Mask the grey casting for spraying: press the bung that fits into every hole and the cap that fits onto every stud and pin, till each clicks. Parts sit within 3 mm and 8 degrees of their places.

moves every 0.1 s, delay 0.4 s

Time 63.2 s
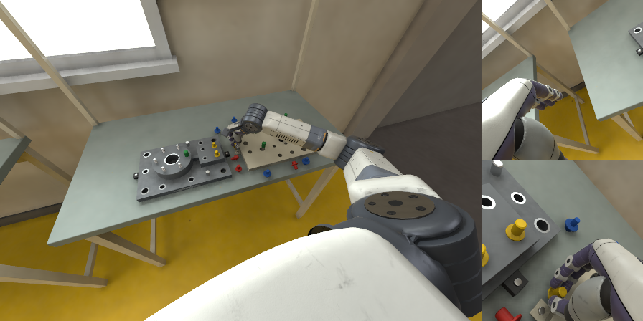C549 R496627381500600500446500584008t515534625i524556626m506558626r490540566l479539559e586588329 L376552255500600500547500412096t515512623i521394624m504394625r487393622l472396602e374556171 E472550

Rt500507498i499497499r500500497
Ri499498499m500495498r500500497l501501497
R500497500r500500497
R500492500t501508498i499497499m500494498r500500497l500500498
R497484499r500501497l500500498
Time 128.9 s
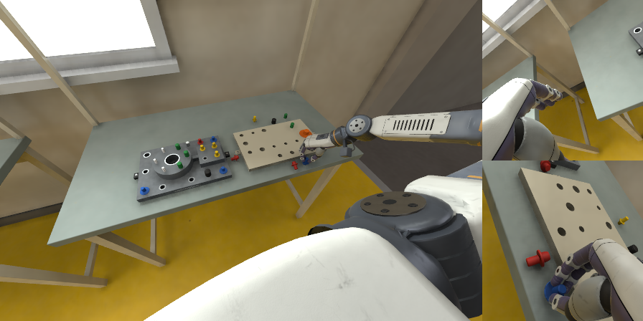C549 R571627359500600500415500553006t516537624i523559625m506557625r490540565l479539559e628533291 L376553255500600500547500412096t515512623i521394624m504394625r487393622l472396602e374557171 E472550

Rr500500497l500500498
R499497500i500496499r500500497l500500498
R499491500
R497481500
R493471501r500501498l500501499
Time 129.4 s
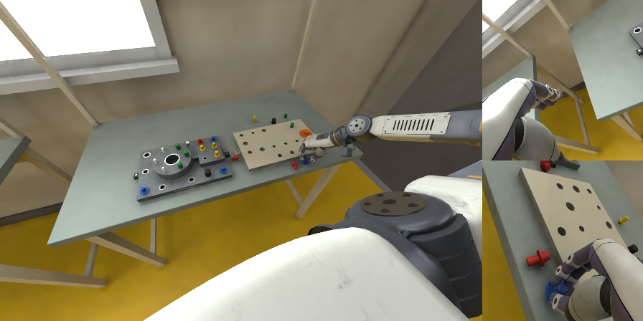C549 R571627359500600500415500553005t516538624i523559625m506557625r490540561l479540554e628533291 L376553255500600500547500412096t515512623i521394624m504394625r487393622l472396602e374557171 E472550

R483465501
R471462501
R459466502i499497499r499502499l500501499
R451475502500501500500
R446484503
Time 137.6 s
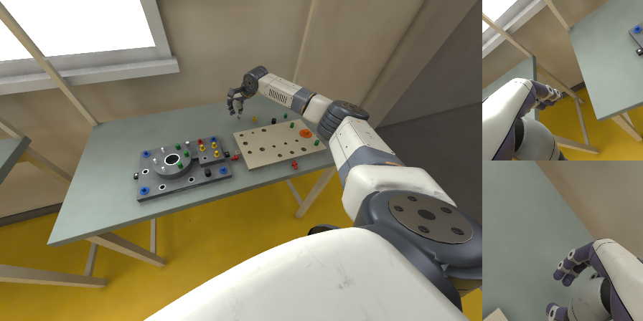C549 R499613419500600500435500576030t515524624i524569626m507569626r490540566l479539559e571568342 L376553255500600500547500412096t515512623i521394624m504394625r487393622l472396602e374557171 E472550

R519509510
R510507505
R504503502
hold
hold
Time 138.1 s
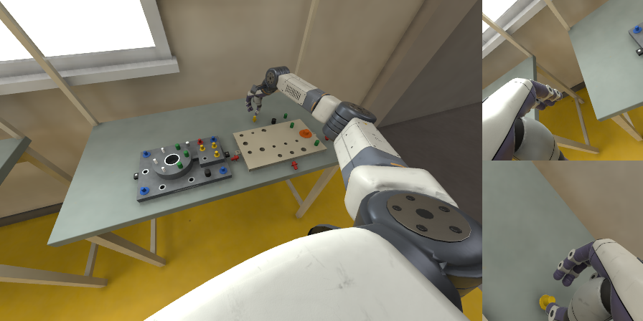C549 R519617431500600500438500579030t515524624i524569626m507569626r490540566l479539559e575569341 L376553255500600500547500412096t515512623i521394624m504394625r487393622l472396602e374557171 E472550

R499509501t500504501i500494500m500494500
R499518501
R499522500t500505500i500493499m500494499
R500517500t500506500i500493500m500494500
R500511500t500506500m500494500
R500507500t500505500i500495500m500495500
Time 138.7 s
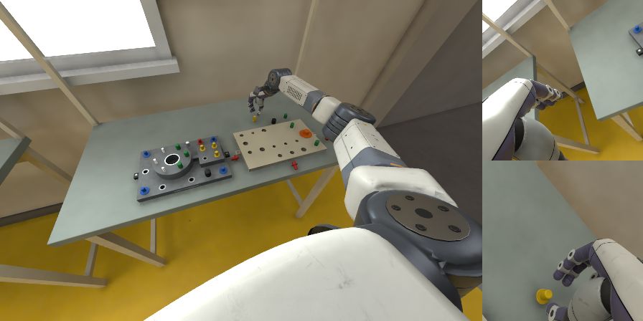C549 R521619432500600500438500579027t515525624i524568626m507567626r490540566l479539559e575570341 L376553255500600500547500412096t515512623i521394624m504394625r487393622l472396602e374557171 E472550

Rt500504499i500498499m500499499
R500501500t500506498i500496499m500497499r500500499
Rt501511497i499494498m499495498r500500497l500501498
Rt501514495i498492497m499492497l501500497
Rr500500497l501501497
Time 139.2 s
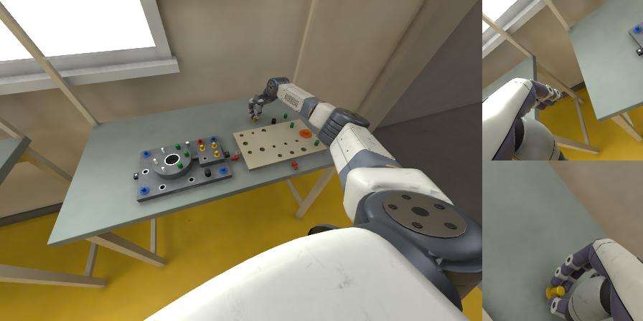C549 R521627432500600500438500579009t515534625i524558626m507557626r490540566l479539559e573573341 L376553255500600500547500412096t515512623i521394624m504394625r487393622l472396602e374557171 E472550

Ri498492497r500500497l501501498
Rr500500497l500500498
Rr500500497l500500498
Rr500500497l500500498
R500497500
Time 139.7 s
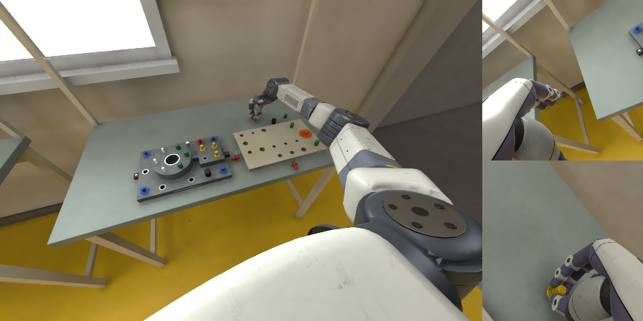C549 R521627432500600500438500579004t515537624i523556625m506555625r490540563l479539556e573573341 L376553255500600500547500412096t515512623i521394624m504394625r487393622l472396602e374557171 E472550

R499492499r500501498l500501498
R496484495e508491500
R492477488
R485474478r500501498l500501499
R477474468500499500500
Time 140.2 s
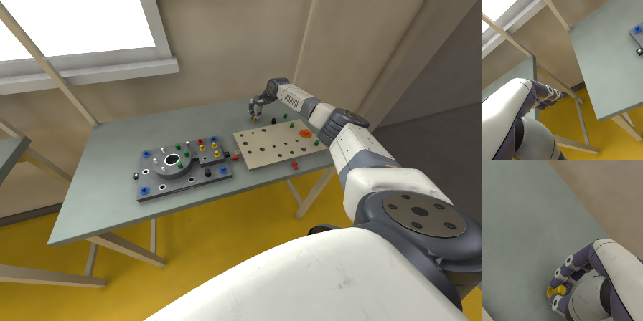C549 R521627432500600500438500579004t515537624i523556625m506555625r490540559l479540553e573573341 L376553255500600500547500412096t515512623i521394624m504394625r487393622l472396602e374557171 E472550

R472479461
R469484459500498500500r499502499
R468488457
R468491457499498500500e504496499
R468493456499498500500
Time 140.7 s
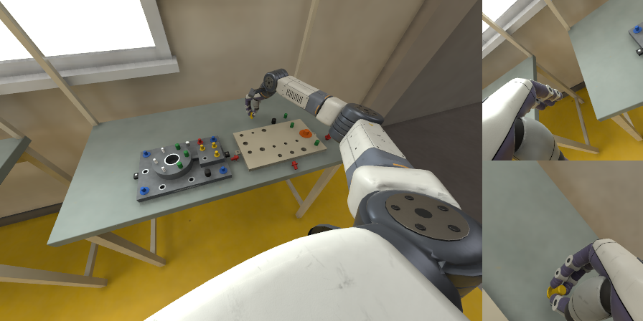C549 R515616423500600500438500578004t515537624i523556625m506555625r490542556l478542551e580569339 L376552255500600500547500412096t515512623i521394624m504394625r487393622l472396602e374557171 E472550

R468494456499498500500
R467495455499498500500
R467496456
R468497456500498500500
R468498456500498500500e486503505
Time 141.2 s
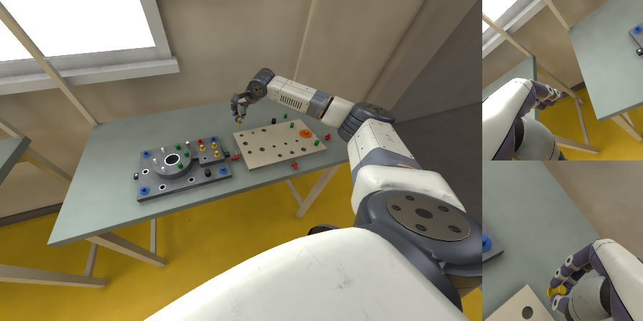C549 R499610402500600501436500577004t515537624i523556625m506555625r490543556l478542551e584567338 L376553255500600500547500412096t515512623i521394624m504394625r487393622l472396602e374557171 E472550

R468500456499498500500e482503506
R467501456499498500500e478503507
R469503459
R474504464500499500500
R481506473
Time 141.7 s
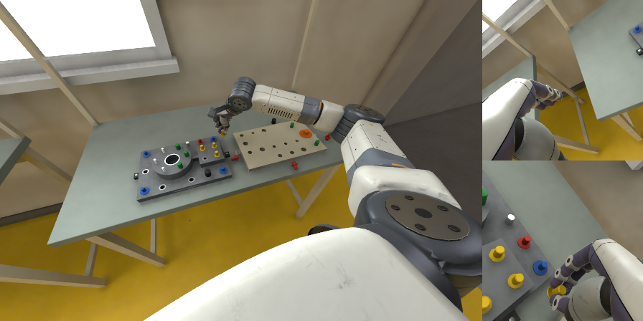C549 R482608379500600501434500575004t515537624i523556625m506555625r490543556l478542551e579569340 L376553255500600500547500412096t515512623i521394624m504394625r487393622l472396602e374557171 E472550

R488507482
R493507491
hold
R499501499
hold
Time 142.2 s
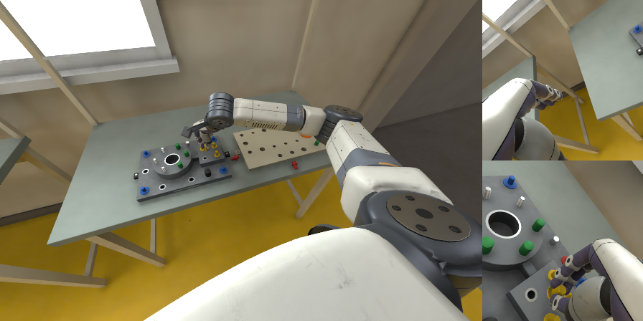C549 R468609360500600500432500573004t515537624i523556625m506555625r490543556l478542551e568572342 L376552255500600500547500412096t515512623i521394624m504394625r487393622l472396602e374556171 E472550

hold
R500505501
R500510501
R500512501
R500510500
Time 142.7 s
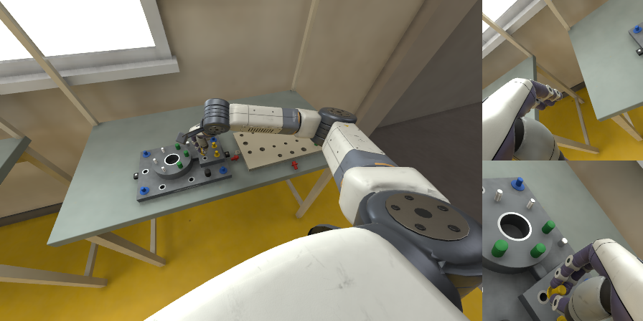C549 R466611357500600500432500573004t515537624i523556625m506555625r490543556l478542551e566573342 L376552255500600500547500412096t515512623i521394624m504394625r487393622l472396602e374556171 E472550

R500508500
R500507500
R500508500
R500510499
R501513499
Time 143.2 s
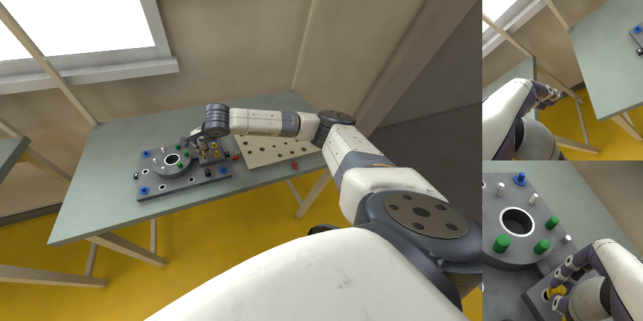C549 R466615357500600500432500573004t515537624i523556625m506555625r490543556l478542551e566575342 L376552255500600500547500412096t515512623i521394624m504394625r487393622l472396602e374557171 E472550

R501514499t500512496
hold
R501509500
hold
hold
